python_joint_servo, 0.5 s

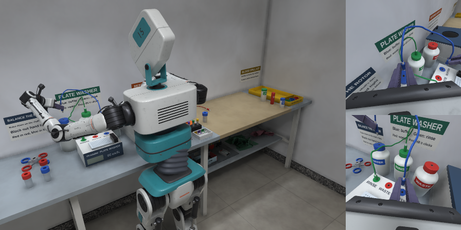R joints 101 -6 -114 99 -144 70 109, 527 146 197, 80 26 -54, 31 -95 0, 14. L joints 60 39 -6 57 77 -88 127, 669 364 303, 56 -62 -55, -75 -67 0, 14. Torso joints 393. Base. Camera -916 566 857, 76 -50 -41, -57 -82 -4
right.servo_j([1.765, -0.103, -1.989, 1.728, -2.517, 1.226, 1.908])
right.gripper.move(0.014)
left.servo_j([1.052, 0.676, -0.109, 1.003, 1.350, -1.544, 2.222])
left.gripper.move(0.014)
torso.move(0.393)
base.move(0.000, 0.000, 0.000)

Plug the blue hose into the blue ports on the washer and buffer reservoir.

right.servo_j([1.752, -0.108, -1.997, 1.722, -2.528, 1.226, 1.913])
right.gripper.move(0.000)
left.servo_j([1.051, 0.677, -0.109, 1.002, 1.350, -1.543, 2.221])
left.gripper.move(0.000)
